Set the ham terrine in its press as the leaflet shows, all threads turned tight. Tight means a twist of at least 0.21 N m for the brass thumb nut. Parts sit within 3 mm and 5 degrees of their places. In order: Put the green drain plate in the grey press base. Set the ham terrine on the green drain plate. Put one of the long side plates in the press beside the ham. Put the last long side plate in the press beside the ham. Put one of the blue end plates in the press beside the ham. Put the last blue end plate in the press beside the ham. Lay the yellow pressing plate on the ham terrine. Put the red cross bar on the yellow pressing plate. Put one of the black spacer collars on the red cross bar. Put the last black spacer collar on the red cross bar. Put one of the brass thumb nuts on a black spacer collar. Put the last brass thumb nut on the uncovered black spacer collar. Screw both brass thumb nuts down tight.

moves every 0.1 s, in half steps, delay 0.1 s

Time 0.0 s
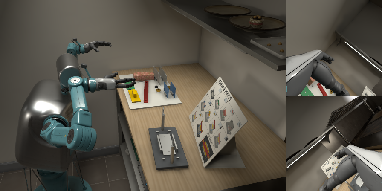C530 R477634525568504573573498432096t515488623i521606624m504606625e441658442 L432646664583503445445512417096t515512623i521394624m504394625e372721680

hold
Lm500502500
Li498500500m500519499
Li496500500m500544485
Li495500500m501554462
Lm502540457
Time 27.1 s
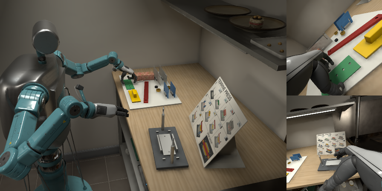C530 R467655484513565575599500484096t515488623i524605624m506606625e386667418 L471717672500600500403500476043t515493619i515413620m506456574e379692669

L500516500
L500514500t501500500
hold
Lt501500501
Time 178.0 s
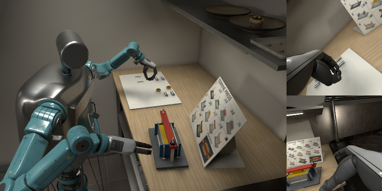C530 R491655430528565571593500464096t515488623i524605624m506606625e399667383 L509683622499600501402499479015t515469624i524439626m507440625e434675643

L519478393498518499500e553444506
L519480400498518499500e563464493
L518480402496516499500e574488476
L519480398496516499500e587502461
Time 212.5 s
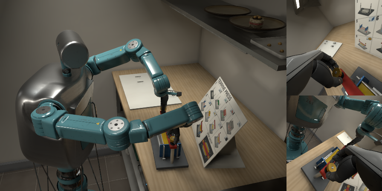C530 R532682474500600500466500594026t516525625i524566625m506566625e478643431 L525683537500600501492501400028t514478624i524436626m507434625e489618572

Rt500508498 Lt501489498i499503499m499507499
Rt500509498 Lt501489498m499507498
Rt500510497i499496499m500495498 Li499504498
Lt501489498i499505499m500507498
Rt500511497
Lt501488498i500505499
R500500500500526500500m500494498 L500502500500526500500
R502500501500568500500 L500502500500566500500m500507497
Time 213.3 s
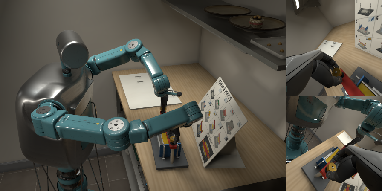C530 R532683474500600500468500595025t516526624i523566625m506566625e477643428 L525683537500600501490501401025t515476624i524436625m506436626e489617573

R501498498500596500500t500512497e450498398 L501502498500596500500t501486497i499505498m500507497e488474558
R501500498500606500500t500513497i500495499 L501502498499606502500t500485496i499506498m500508497
R500500500501606498500t501514497i500494499m499493498 L500502500499606502500i499507498
R500498500501600498500 L500502500500600500500e481496585
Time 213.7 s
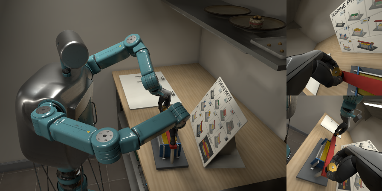C530 R532683474500600499535501593025t515526624i524566625m507566625e467641410 L525683536500600501429500429025t516476624i524436625m507436626e486613587

R500498500503594499500 L498500499500594500500
R500500500502592501500e486456492 L498500499499590502500e475508583
R500500500502592501500e500470506 L498502499499590502500
R500500500500594500500 L497502501499592502500
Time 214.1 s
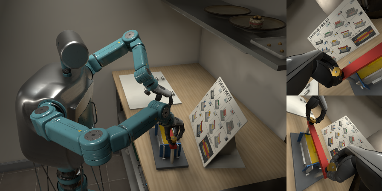C530 R532683474500600499587500550024t514527624i525566625m506566625e464634407 L525683536500600501400500491025t516475624i524435625m507436626e481615604

R502500501500596500500 L497502501499594502500
R502498501500598500500 L497502501499596502500e476530559
R500498500501594498500 L497502501499590502500
R500500500501586498500 L497502501499584502500t499487497
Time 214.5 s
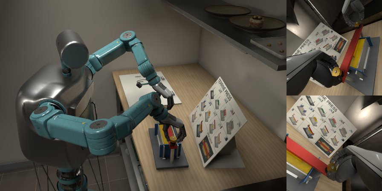C530 R532683474500600500598500483024t514526624i525565625m506566625e470630417 L525683536501600501418500557025t515475624i524435625m507435626e477621617

R500500500500584500500e534488572 L499502502501582503500
R500500500500586500500t503514496i498495498 L499502502501584503500
R500500500500588500500 L499502504501586503500e530586490
R500500500499594502500e525492588 L499502504500594504500
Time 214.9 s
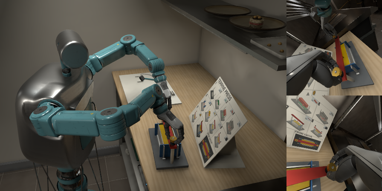C530 R532683474501600500570500428024t515526624i524565625m506566625e476629432 L525683536501600501466500594025t515475624i524435625m507435626e480633618

R500500500499604502500t503513497e519478603 L500502504500604504500t500488498
R500500500500610500500t501506499i500497500m500497499e514482609 L499502504501612503500t500494499i499504499m500505499
R502498501501612498500t499500500i501500500m500501500 L499502504501614503500t500501500i500501500m500501500
R502498501501556498500t499499500i500501500e506510550 L499502504501558503500t500501500i500499500m500499500
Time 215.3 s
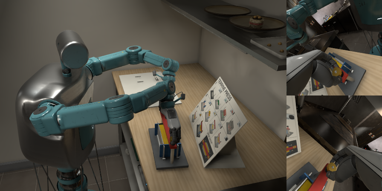C530 R532683474500600500500500400025t515526624i524566625m506566625e480628453 L525683536501600500540499591026t515475624i524434626m507434626e489641604

R502500501500468500500t500499500i500502500m500501500e493472480 L500502504501468503500t500502500i500499500m500499500
R500498500498408499500t501498500i499503500m500502500 L499500504502408501500t500502500i500498500m500498500
R497498501500388500500t500497500i500504500m500503500 L499500504502388501500t500504500i500498500m500498499
R500502500500392500500t500496500m500503500 L500500500500390500500t500503500i499495499m500495498
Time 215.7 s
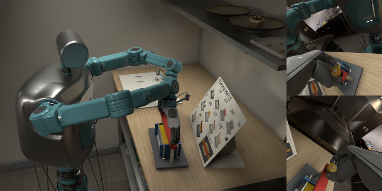C530 R532682474500600500526500403030t515524624i524569625m506569626e477621443 L525683537501600501517499599031t515477624i525431626m507430627e484639614

R503500499500402500500t500498500m500503500 L501498498498400499500t500501500e465462544
R499498502500410500500i500501500 L499498497496408500500
R497498501502414501500 L498500499497412501500i500499500m499500500e486458509
R500500500502414501500i500501500m501501500 L500500500498412499500i500501500e492452493
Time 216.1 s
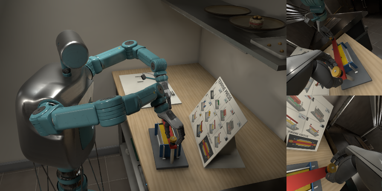C530 R532682474500600499583500445035t515521624i524571625m506572626e471620426 L525683537500600501448499585037t515479624i524427625m507426625e478631620

R501502498502410501500 L501498498500410500500m500501500
R501502498500404500500 L501500498500402500500m500501500e518462455
R501502498500402500500e470528441 L503500499498400499500
R501500498500406500500 L502498501499404497500
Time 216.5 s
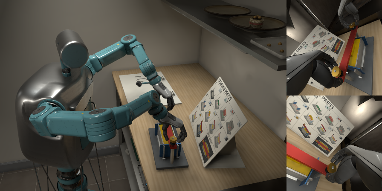C530 R532683474500600499600500509036t515521624i524572625m507573626e464625411 L525683536499600501406499533036t515479624i524428625m506427625e480622612

R501500498502410501500 L500498500501408498500
R502500501502412501500 L501500498500412500500e528480419
R503500499500414500500e513554499 L501502498500414500500
R500500500499414497500e525574512 L500500500500414500500
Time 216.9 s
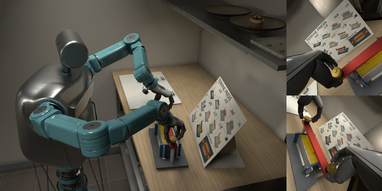C530 R532682474500600500573500568036t515521624i524572625m507573626e464634408 L525683536500600500405500468036t515479624i524428625m506428625e486618596

R500502500500406500500 L500500500500406500500
R501502498500398500500t500502500i500499500m500498500 L500502500500398500500t500499500m500501500e511488408
R500502500500394500500t500505500i500496500m500494500 L500502500500396500500t500495500i500504500m500505500e500476408
R499500502498394499500t500505500 L500498500501396498500
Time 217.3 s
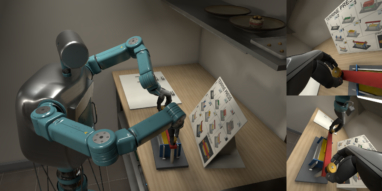C530 R532683474500600500512500599034t515522624i524571625m507571626e472643418 L525683536500600500449500414035t515478624i524428625m506428625e489616578

R499498502498420499500t500505500i500496500m500494499 L500498500501422498500t500496500i500504500m500505500e506512448
R499502502498462499500t500501500i500496500m500499499 L500502500500464500500t500501500i500504500m500505500
R500500500t500499500i500496500 L500500500t501501500m500505500
Ri500498500m500501500 Li500504500m501500500
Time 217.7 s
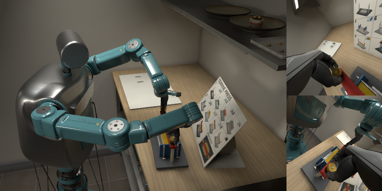C530 R532683474500600501467499594027t515525625i524567625m507567625e478643431 L525683536500600501492501400028t514477624i524433625m506434625e489618572

Rt500507499i499499500m500497500 Lt501496499i499500500m500501499
Rt501513497i499498499m500495499 Lt501490498i500502499m500503498
Rt501509498i499499499m500497499 Lt501485497i499504499m499506498
R503500499t501508498i500497499m500496499 Lt501485497i499506499m500507498
